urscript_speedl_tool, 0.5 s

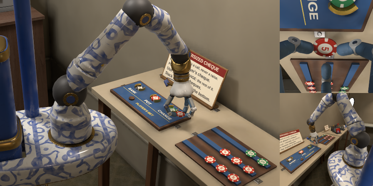R 216 867 1331, 12 98 -17, 99 -10 12, 39, tips 0 -31 133, 23 14 132, -22 13 132. Base. Camera 912, 3 50 86, 100 -5 0

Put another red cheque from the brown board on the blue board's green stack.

speedl(in_tool([0.124, -0.022, -0.020, -0.03, 0.02, -0.20]), a=5)
rq_move(188)
set_thumb([0.000, 0.000, 0.000])
set_index([0.000, 0.000, 0.000])
set_middle([0.000, 0.000, 0.000])
set_base([0.000, 0.000, 0.000])
